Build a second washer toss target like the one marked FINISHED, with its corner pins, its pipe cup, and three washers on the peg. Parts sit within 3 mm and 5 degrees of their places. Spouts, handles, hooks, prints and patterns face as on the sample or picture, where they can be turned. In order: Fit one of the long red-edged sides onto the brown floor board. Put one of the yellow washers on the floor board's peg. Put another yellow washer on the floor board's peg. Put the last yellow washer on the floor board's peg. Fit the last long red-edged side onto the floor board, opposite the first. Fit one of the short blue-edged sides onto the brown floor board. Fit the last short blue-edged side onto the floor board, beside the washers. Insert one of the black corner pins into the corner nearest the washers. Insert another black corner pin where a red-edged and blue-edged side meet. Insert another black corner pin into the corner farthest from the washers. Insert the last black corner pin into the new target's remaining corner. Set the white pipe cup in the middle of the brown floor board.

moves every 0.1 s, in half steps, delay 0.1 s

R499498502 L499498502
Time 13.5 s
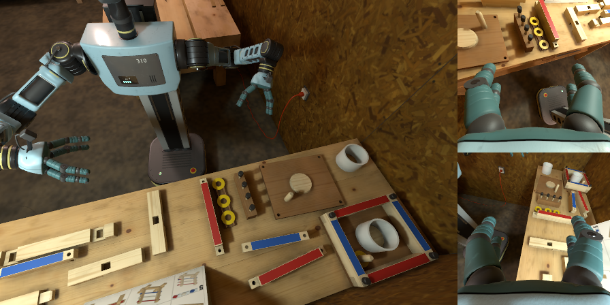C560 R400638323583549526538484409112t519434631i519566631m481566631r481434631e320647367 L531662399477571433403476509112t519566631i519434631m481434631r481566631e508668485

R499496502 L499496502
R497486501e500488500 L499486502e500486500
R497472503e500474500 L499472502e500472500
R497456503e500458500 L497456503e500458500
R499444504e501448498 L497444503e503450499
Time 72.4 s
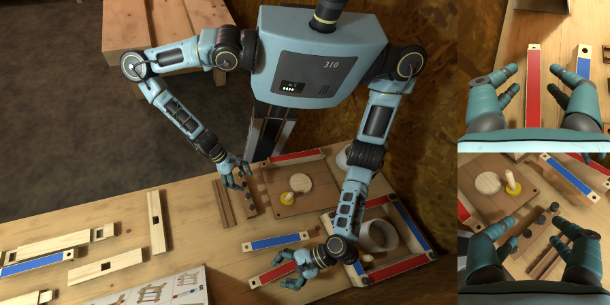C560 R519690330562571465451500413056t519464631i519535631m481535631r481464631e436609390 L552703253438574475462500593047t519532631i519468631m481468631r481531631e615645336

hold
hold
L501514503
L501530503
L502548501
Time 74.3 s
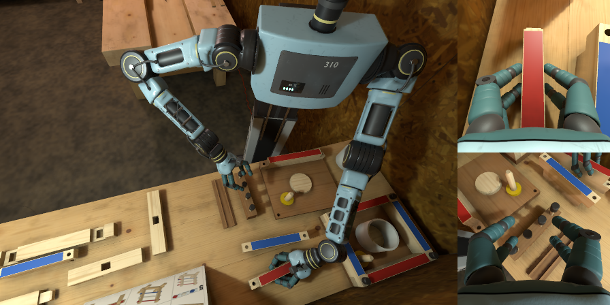C560 R519690330562571466451500413056t519464631i519535631m481535631r481464631e436610390 L552717253438574475462500593024t519520631i519479631m481479631r481520631e608639331

Li500524490m500524490r500476490
L504488501t500485494
L504472501
L504444501
L500412504
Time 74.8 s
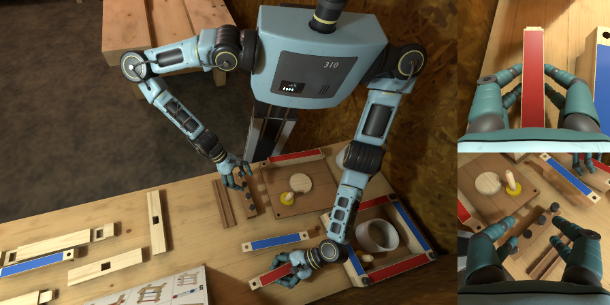C560 R519690330562571466451500413056t519464631i519535631m481535631r481464631e436610390 L552714253438574475462500593024t519519630i519479631m481479631r481519631e610642333

L504384508
L504368512500502500500
L516378532500504500500
L536406564500506500500e569530545
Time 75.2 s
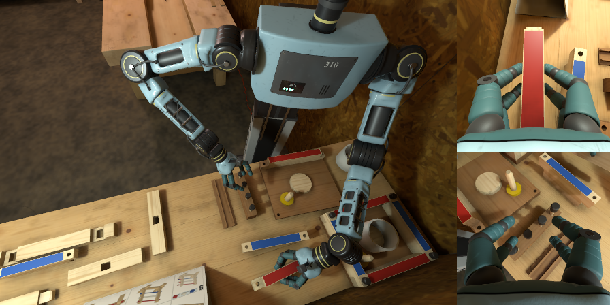C560 R519690331562571466451500413056t519464631i519535631m481535631r481464631e436610390 L553694255438574475463500593024t519519630i519479631m481479631r481519631e619647338

L554442595502508501500e582538567
L566470616502510501500
L569488624502512501500
L570496626500512500500
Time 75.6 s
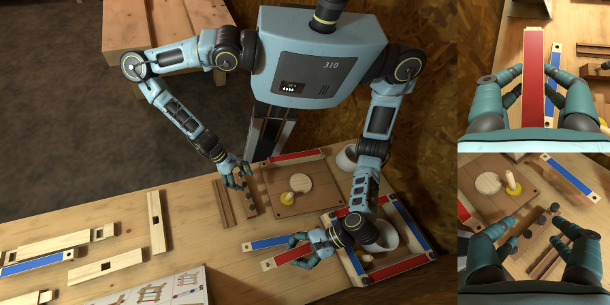C560 R519690331562571466451500413056t519464631i519535631m481535631r481464631e436610390 L563687272437574477467500594024t519519630i519479631m481479631r481519631e633653352

L569500626502512501500
L570500626502512501500
L570500628502512501500
L570500628500512500500
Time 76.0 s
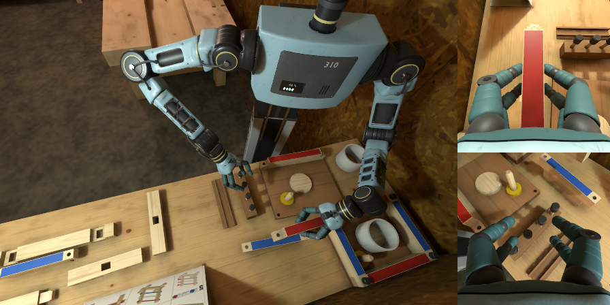C560 R519690331562571466451500413056t519464631i519535631m481535631r481464631e436610390 L574687293435574481473500596024t519519630i519479631m481479631r481519631e647654370

L562520615500512500500
L551556592503510499500
L535590562
L520608533
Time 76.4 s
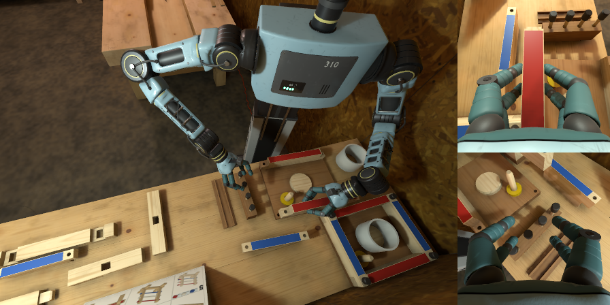C560 R520690331562571465451500413056t519464631i519535631m481535631r481464631e436610390 L583694309434574485478500598024t519519630i519479631m481479631r481519631e656650384

L510604514501502498500
L504582506
L503552503
L503526503
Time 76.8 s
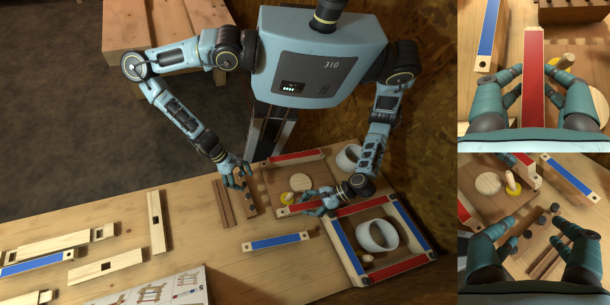C560 R519690330562571466451500413056t519464631i519535631m481535631r481464631e436610390 L584709311434574486479500598024t519519630i519479631m481479631r481519631e654651385

hold
hold
hold
hold
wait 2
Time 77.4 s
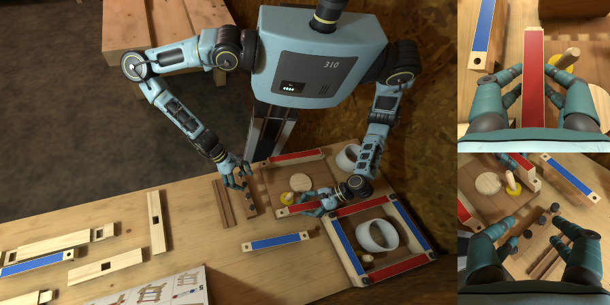C560 R519690331562571466451500413056t519464631i519535631m481535631r481464631e436610390 L584710311434574486479500598024t519519630i519479631m481479631r481519631e653651385

L499502504500500496500
L497506503498500493500
L495510502
L497512501
L501510503
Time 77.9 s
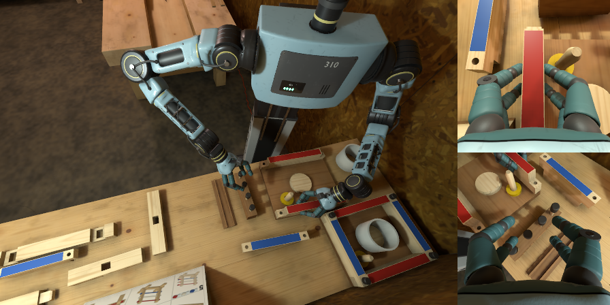C560 R519690331562571466451500413056t519464631i519535631m481535631r481464631e436610390 L583712311436576485479501598024t519519630i519479631m481479631r481519631e652652385

hold
hold
L501500503
hold
hold
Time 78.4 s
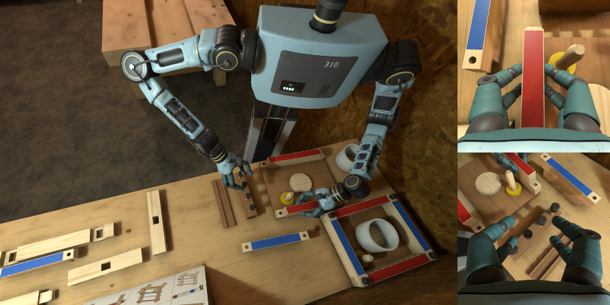C560 R519690331562571466451500413056t519464631i519535631m481535631r481464631e436610390 L583713311436576485479501598026t519520631i519478631m481478631r481520631e652652385

Lt500493498i500513496m500513496r500488496
Lt500500501i500500501m500501500r500501500
Lt500502500i500498500m500498500r500502500
Lt500503500i500497500m500497500r500503500
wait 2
Lt500501500r500502500
Lt500501500
L499490502t500509500i500492500m500492500r500509500
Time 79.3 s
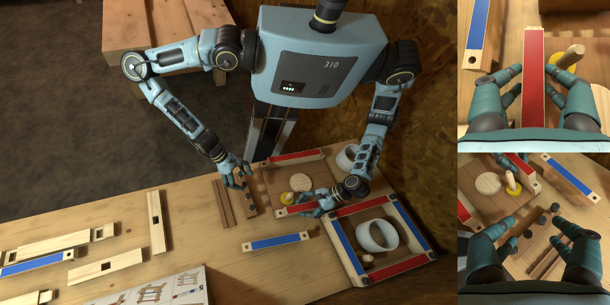C560 R519690331562571466451500413056t519464631i519535631m481535631r481464631e436610390 L583713311437576485479501598032t519524631i519476631m481476631r481524631e652652385

L501474503r500508500
L498446499
L494418493499500502500
L477402475
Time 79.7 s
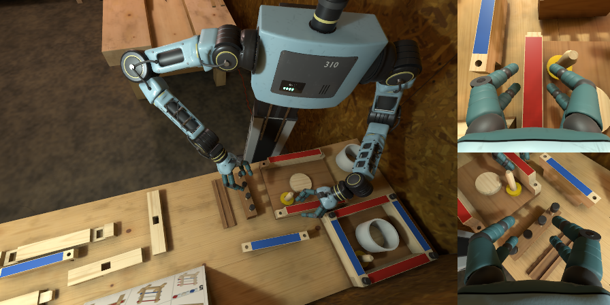C560 R519690331562571466451500413056t519464631i519535631m481535631r481464631e436610390 L583706310437576485479501598047t519532631i519468631m481468631r481531631e654651385

L454406451500502504500
L431428427500502504500
L416454409500502506500
L409476400500502506500
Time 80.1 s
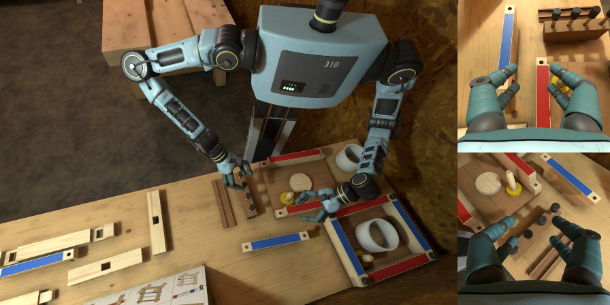C560 R520690331561571465451500413056t519464631i519535631m481535631r481464631e436610390 L573693300435575486479501598048t519532631i519468631m481468631r481532631e648654373

L405492399499504508500
L411512405
L422540418498502506500
L443558441
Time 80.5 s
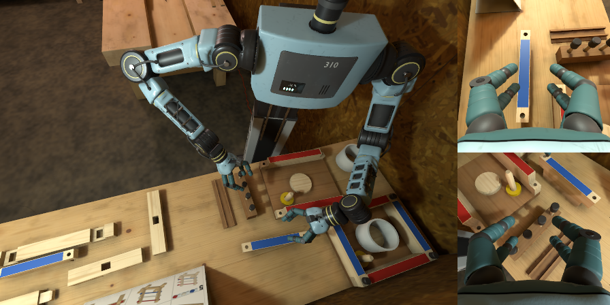C560 R519690330561571465451500413056t519464631i519535631m481535631r481464631e436610390 L558694283432572488482500598048t519532631i519468631m481468631r481532631e634655357

L468562467499500504500
L488550487
L498532499
hold
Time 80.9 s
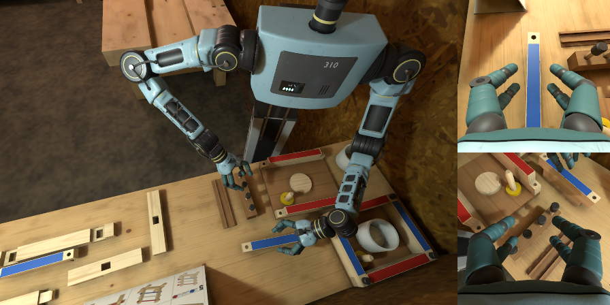C560 R519690331562571466451500413056t519464631i519535631m481535631r481464631e436610390 L554703279431571488482500598048t519532631i519468631m481468631r481532631e628655353

hold
hold
hold
L502500501
hold
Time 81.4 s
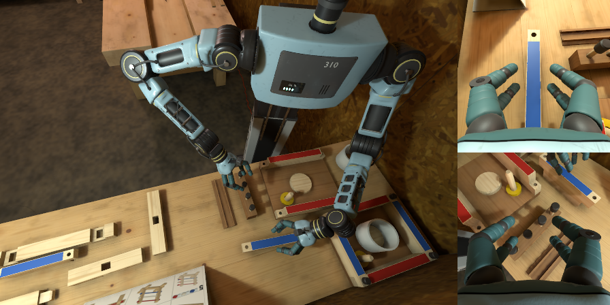C560 R519690331562571466451500413056t519464631i519535631m481535631r481464631e436610390 L554704279431571487482500598048t519532631i519468631m481468631r481532631e628655353

hold
L501514503
L499532502
L499550502
L500560500
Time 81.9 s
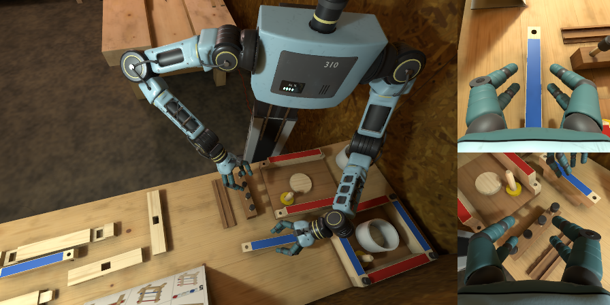C560 R519690331562571466451500413056t519464631i519535631m481535631r481464631e436610390 L553708279431571487482500598048t519532631i519468631m481468631r481532631e626655353

L502556501
L502548501t500495500i500505500m500505500r500495500
L501530503
L504516501i500505500m500505500r500495500
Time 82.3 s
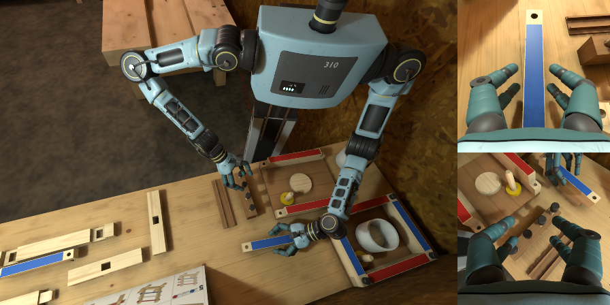C560 R519690331562571466451500413056t519464631i519535631m481535631r481464631e436610390 L553717279431571487482500598042t519529631i519471631m481471631r481529631e623654352

Lt500495500i500505500m500506500r500495500
Li500506500m500506500r500495500
Lt500496500i500506500m500506500r500495500
Lt500496500i500506500m500506500r500495500
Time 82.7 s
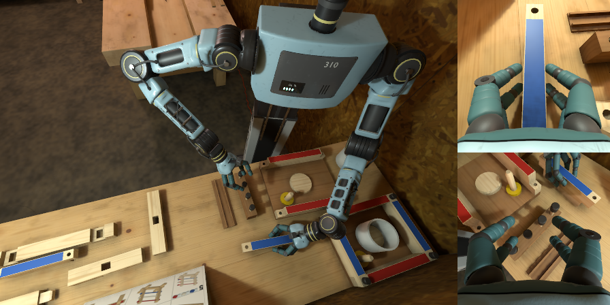C560 R519690331562571466451500413056t519464631i519535631m481535631r481464631e436610390 L554717279431571487482500598031t519524631i519477631m481477631r481523631e623654351

Lt500496500i500506500m500506500r500495500
Lt500501501i500503500m500501500r500499500
Lt500497499i500507498m500507498r500493498
Lt500492497i500513495m500513495r500487495
Lt500489496i500517493m500518493r500482493
hold
L501490503r500483494
L503472503
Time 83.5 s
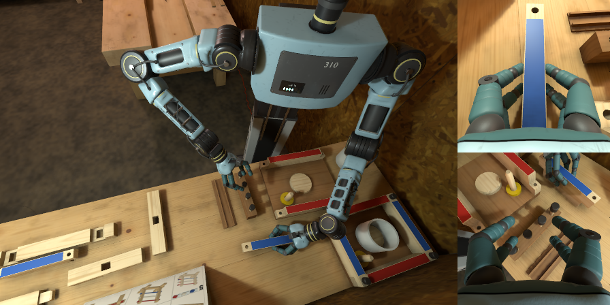C560 R519690331562571466451500413056t519464631i519535631m481535631r481464631e436610390 L554717279431571487482500598025t519521630i519481631m481480631r481521631e623655352

L511446504500498500500
L524416505500496500500
L544398508500490500500
L568394512500484500500
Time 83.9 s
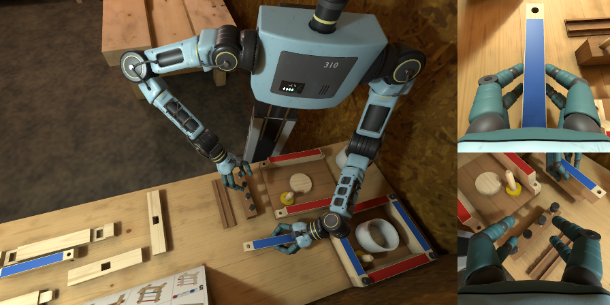C560 R519690330562571466451500413056t519464631i519535631m481535631r481464631e436610390 L556708279431571486480500598025t519521630i519481631m481480631r481521631e629655355

L592402517499480502500
L611418522499476502500
L621436524499474502500
L623452524500472500500
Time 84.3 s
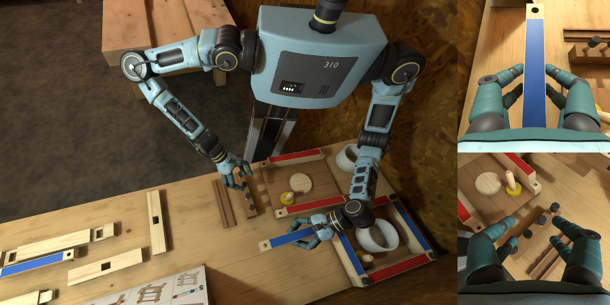C560 R519690331562571466451500413056t519464631i519535631m481535631r481464631e436610390 L571693281433571477468500595025t519521630i519481631m481480631r481521631e643655364

L610464519500474500500
L588474516500480500500
L562482510500486500500
L536490507
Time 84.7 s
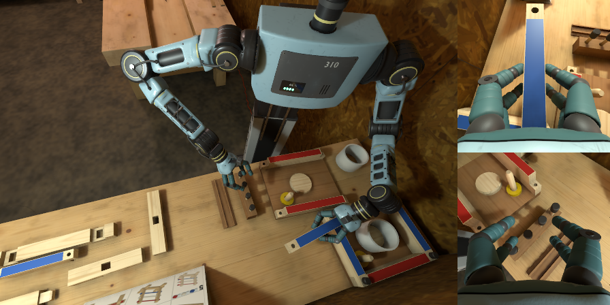C560 R520690331562571466451500413056t519464631i519535631m481535631r481464631e436610390 L588687284437571468455500589025t519521630i519481631m481480631r481521631e652652373

hold
L506498502
hold
hold
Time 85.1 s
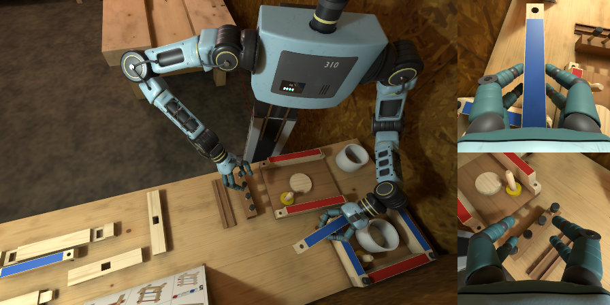C560 R519690331562571466451500413056t519464631i519535631m481535631r481464631e436610390 L591686285438571467453500588025t519521630i519481631m481480631r481521631e652652374

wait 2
B500498501
B500492503
B499484507
B499476512
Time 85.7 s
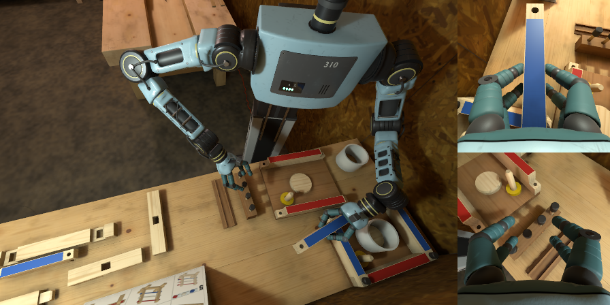C560 R518690330562571466452500412056t519464631i519535631m481535631r481464631e433610389 L590686285438571466452500588025t519521630i519481631m481480631r481521631e649652376

B499468515
B499461518
B498454521
B498449524
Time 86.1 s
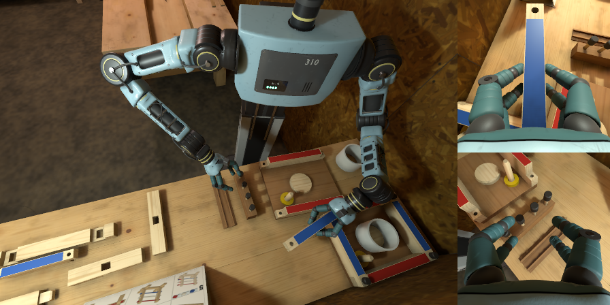C560 R507690330563571469456500410056t519464631i519535631m481535631r481464631e422610386 L581686288440571464448500586025t519521630i519481631m481480631r481521631e639652380

B499444527
B499440528
B499438529
B499436530
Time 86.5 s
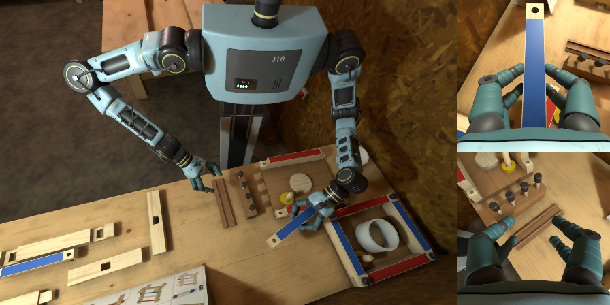C560 R485690327566571475465500407056t519464631i519535631m481535631r481464631e393610374 L563686293444571458441500580025t519521630i519481631m481480631r481521631e610652390

B499435531
B498436531
B498438530
B499441528
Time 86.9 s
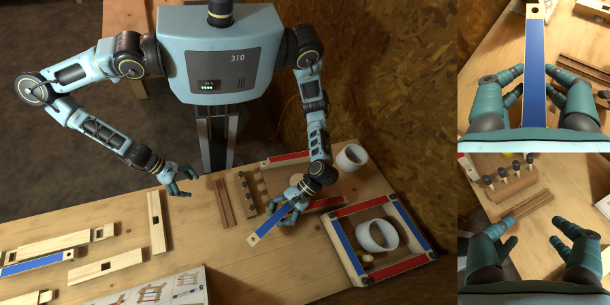C560 R463690323568571482474500404056t519464631i519535631m481535631r481464631e368610360 L544686296448571453433500574025t519521630i519481631m481480631r481521631e582652398

B499444526
B499449524
B499454522
B499461518
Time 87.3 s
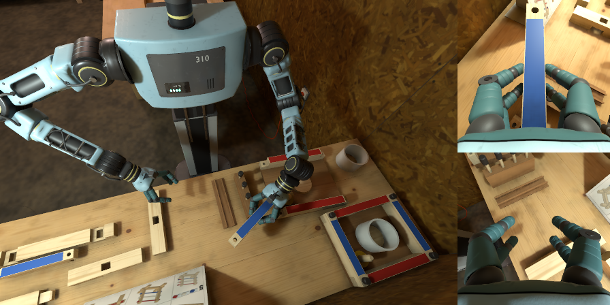C560 R447690317569571487481500402056t519464631i519535631m481535631r481464631e349610348 L529686296452571449428500569025t519521630i519481631m481480631r481521631e560652401

B499468515
B499475512
B499483508
B499492504
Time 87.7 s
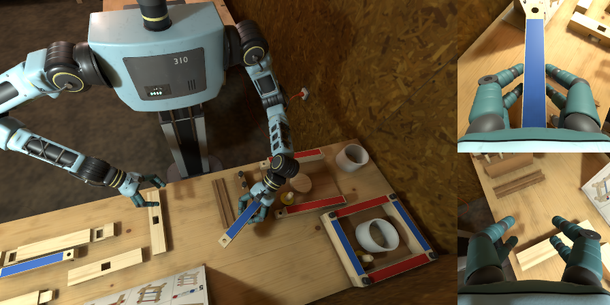C560 R438690314570571489485500401056t519464631i519535631m481535631r481464631e340610341 L522686297454571447425500566025t519521630i519481631m481480631r481521631e548652402

hold
hold
hold
hold
